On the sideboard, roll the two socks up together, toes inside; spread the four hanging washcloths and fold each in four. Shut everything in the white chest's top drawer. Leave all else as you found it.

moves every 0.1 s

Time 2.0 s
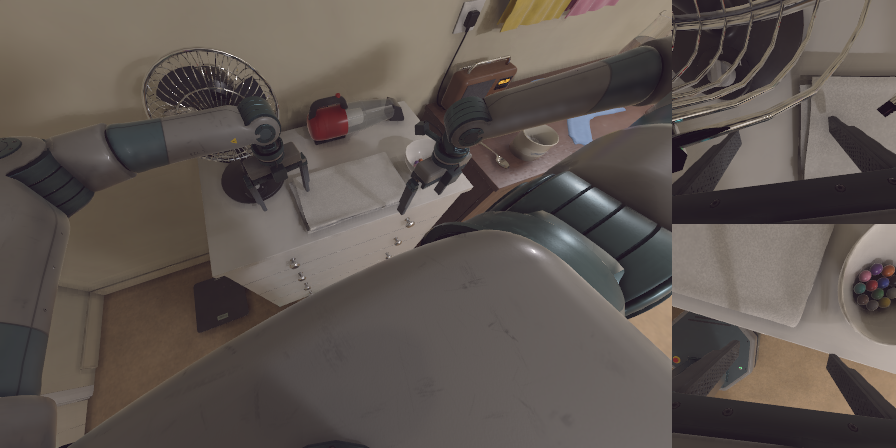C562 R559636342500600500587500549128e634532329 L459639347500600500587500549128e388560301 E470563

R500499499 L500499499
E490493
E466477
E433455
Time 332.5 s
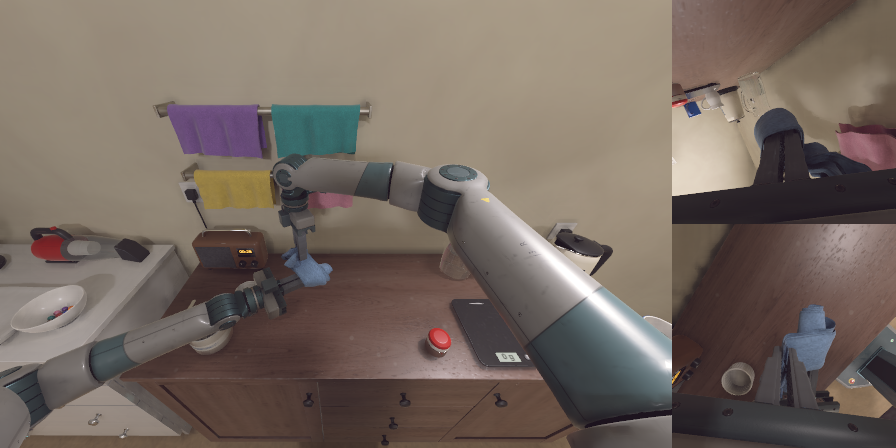C535 R473614374500600499548500412008e550544337 L485625369585506553449479584003e361610282 E500535

hold
hold
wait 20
R503499502501498500500
R507499504501497500500 L502499498501501501500
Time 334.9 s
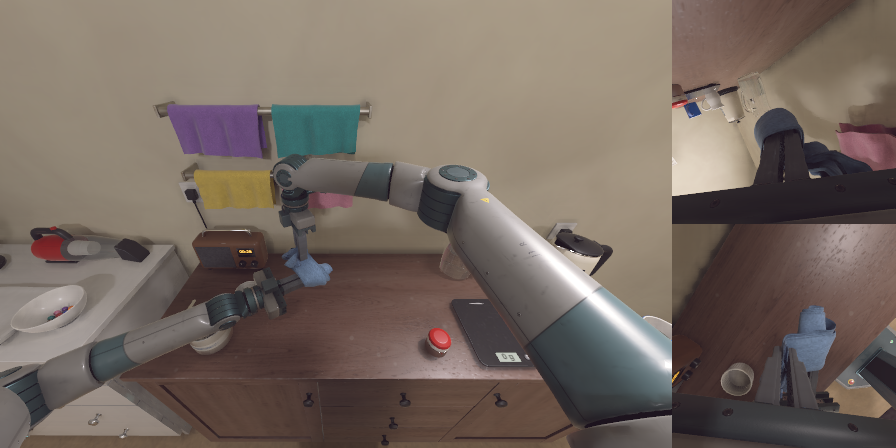C535 R473614374500600499549499413008e550544337 L485625369585506553449479584003e361610282 E500535

R511500507501495501500 L502499498502501501500
R514500509502494501500 L501498498503500502500
R515501510502494501500 L502498497504500502500
R515503510502494500500 L502498497504500502500
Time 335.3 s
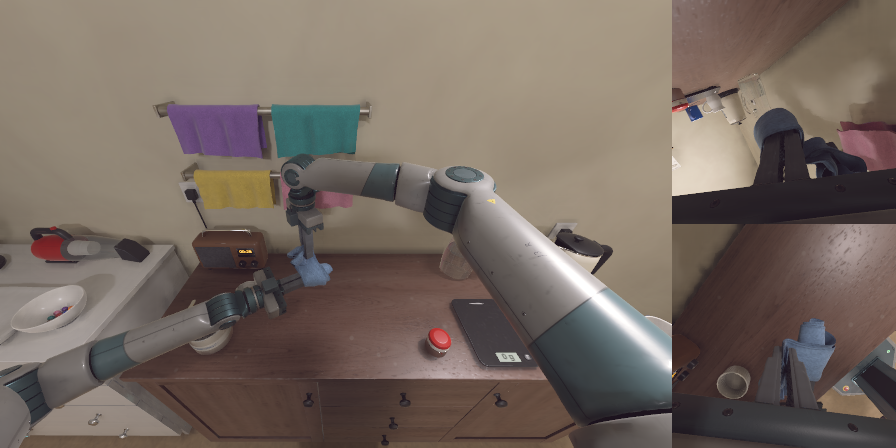C535 R477615377500600500555500416008e553545337 L485625369585507553450475583003e361609282 E500535

R511507509 L501498497504501502500
R506511509 L501499497505501503500
R503514509 L501499497505501503500
R502515509501501500500 L501498496505500503500
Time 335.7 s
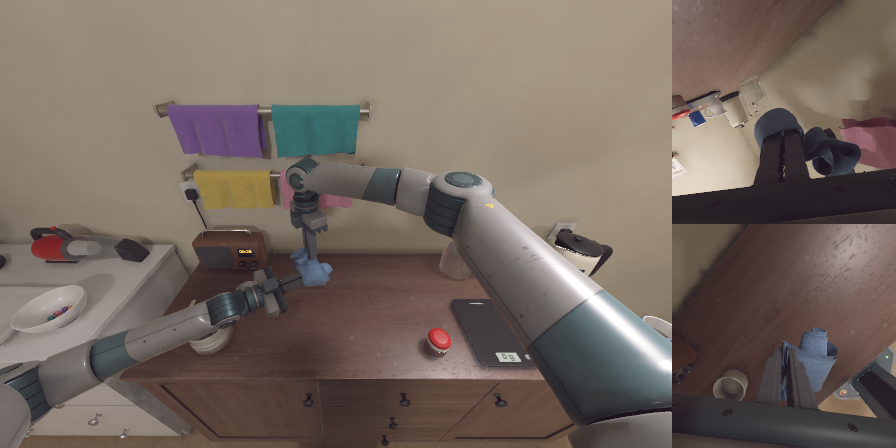C535 R479619380500600499557500418008e553547338 L485625369585507553452470582003e361609283 E500535

R502513508 L502497495504500502500
R502510507 L502496494504501501500
R503506506503501500500
R503504506503501500504 L502494494503501500500
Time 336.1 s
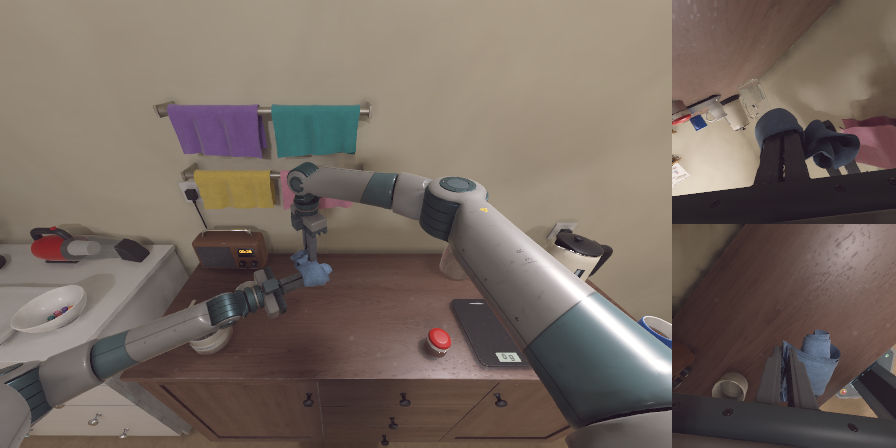C535 R479622380500600498557498418009e552550338 L485626370585508553452467581003e361609283 E500535

hold
hold
hold
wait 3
R502503504503501500526
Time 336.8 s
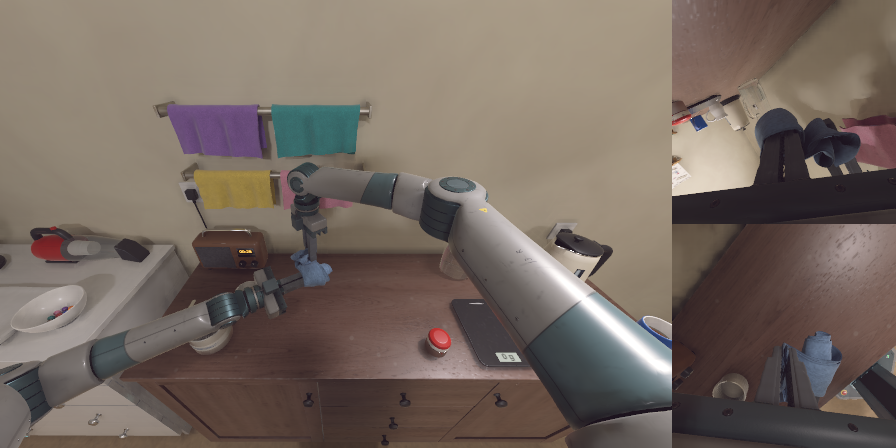C535 R479622381500600498557499418009e552550338 L485626370585508553452467581003e361609283 E500535

hold
R501502505
hold
R500498501
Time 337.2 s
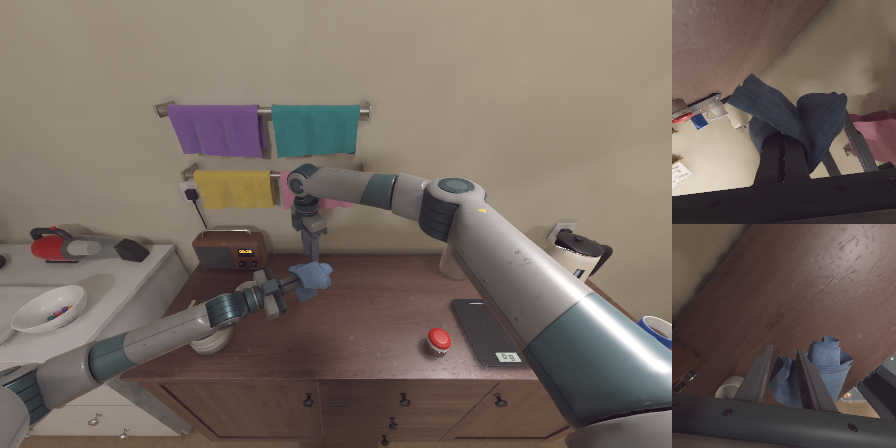C535 R479623383500600500556500417035e552550338 L485625368585506553452466581003e361609282 E500535

R500498502
R500497502
R500497501
R500497500
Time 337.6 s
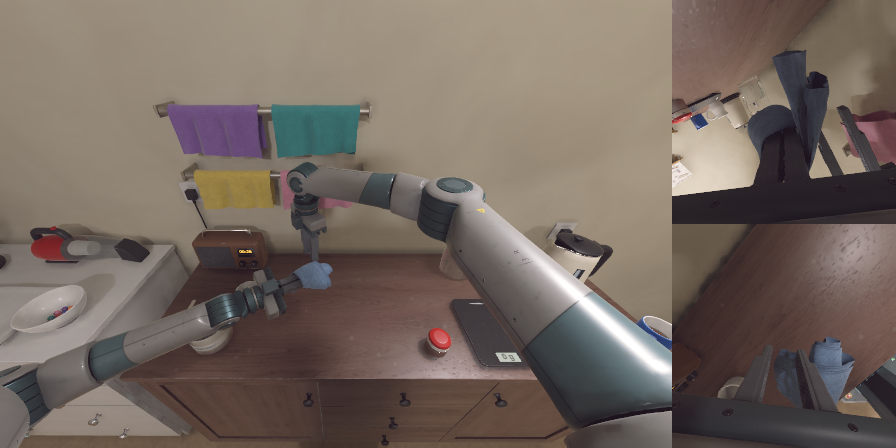C535 R478622384500600501556501417035e551550338 L485625368585506553452466581003e361609282 E500535

R500498500
hold
hold
hold
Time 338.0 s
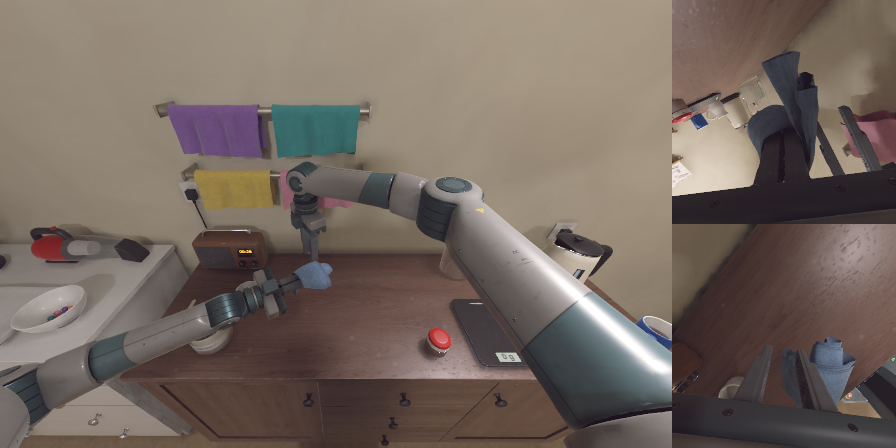C535 R478622384500600501556501417035e550550338 L485625368585506553452466581003e361609282 E500535

R501498499
R500492498
R500484497499499500500
R500475497498499500500
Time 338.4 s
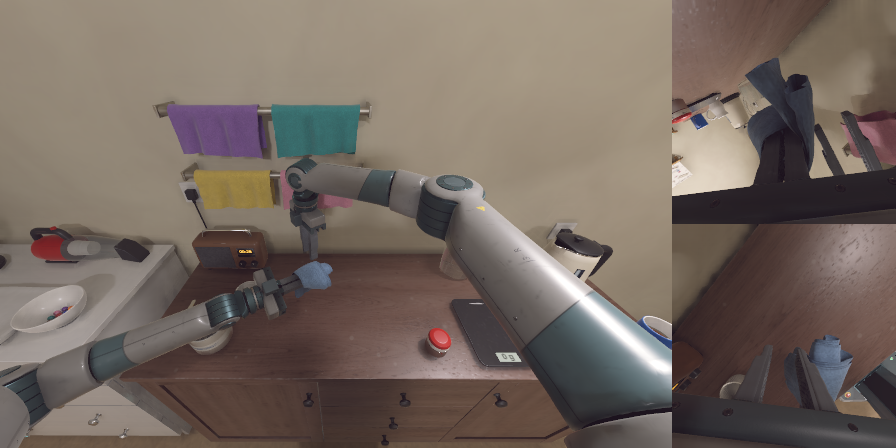C535 R478619384500600500556500417035e550549337 L485625368585506553452466581003e361609282 E500535

R503469497498499500500
R511469500499497500500
R521473503500494500500
R527477505501492500500
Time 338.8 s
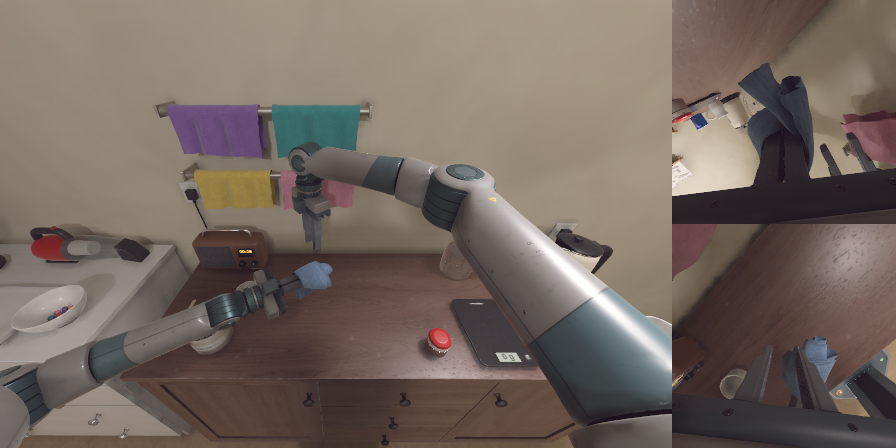C535 R482609384500600499560499420035e552544337 L485625368585506552452466581003e361609282 E500535

R529478506501492500500e520486499
R524482504501493500500
R518487503 L501499499
R510492501500498500500
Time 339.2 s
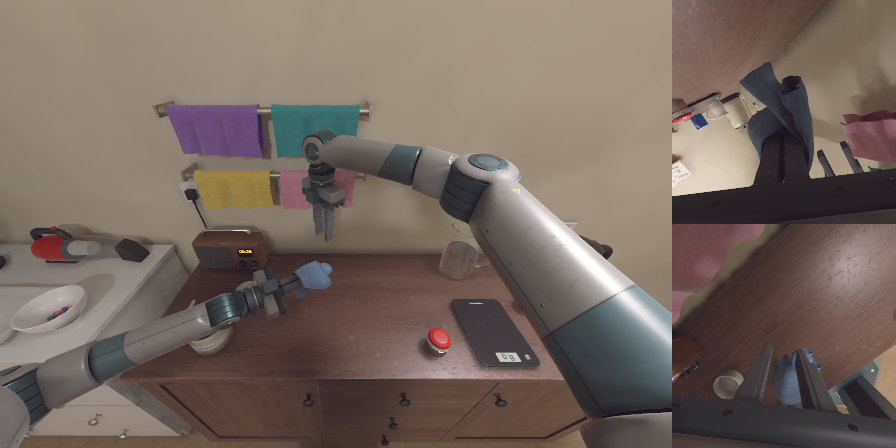C535 R490603386500600500566500425035e559539337 L485625369585506553452466581003e361609282 E500535

hold
hold
hold
hold
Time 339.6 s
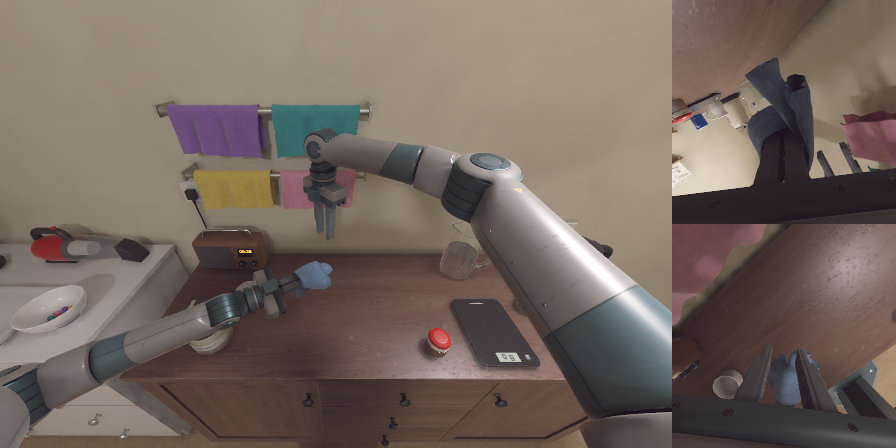C535 R490602386500600500566500425035e560539337 L485625369585506553452466581003e361609282 E500535

hold
hold
hold
hold
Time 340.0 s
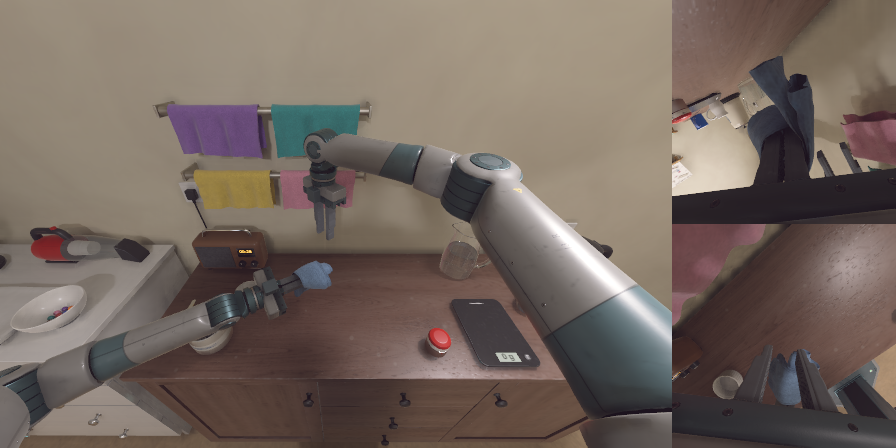C535 R490602386500600500566500425035e560539337 L485625369585506553452466581003e361609282 E500535

hold
hold
hold
hold
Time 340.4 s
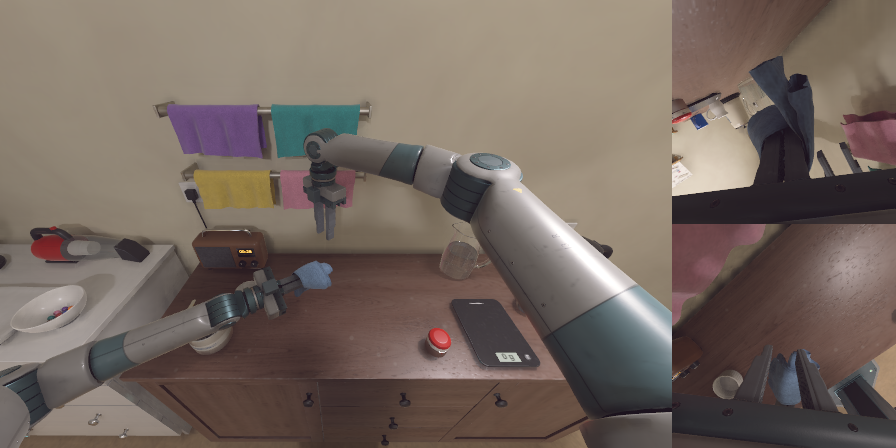C535 R490602386500600500566500425035e560539337 L485625369585506553452466581003e361609282 E500535

hold
hold
hold
hold
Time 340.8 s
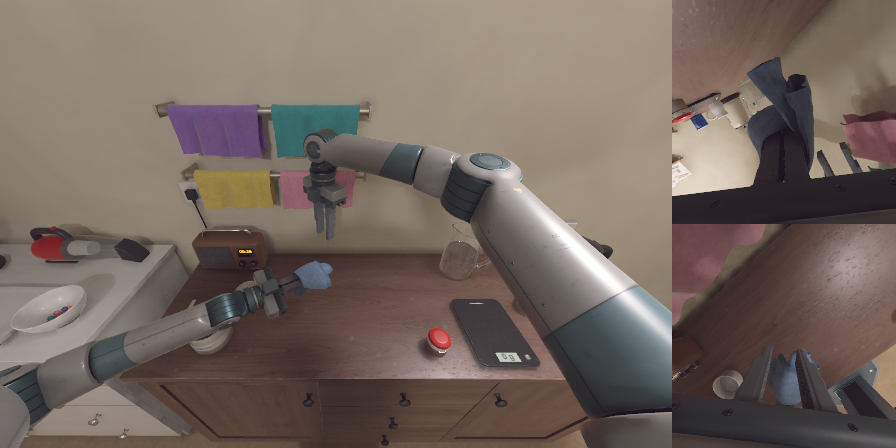C535 R490602386500600500566500425035e560539337 L485625369585506553452466581003e361609282 E500535

hold
hold
hold
hold
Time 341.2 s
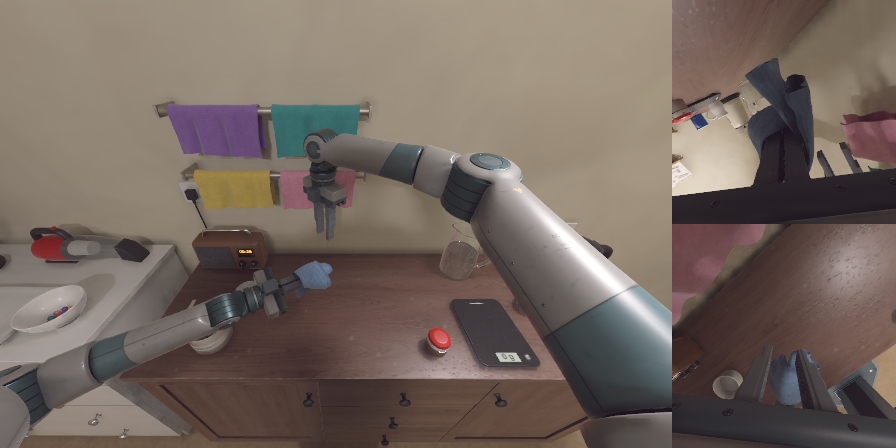C535 R490602386500600500566500425035e560539337 L485625369585506553452466581003e361609282 E500535

R508500499 L505501499499500502500
R515501500 L510502500497500505500
R524503502500501500500 L517504501495500508500
R530503503500502500500 L522506502493500511500e508478532
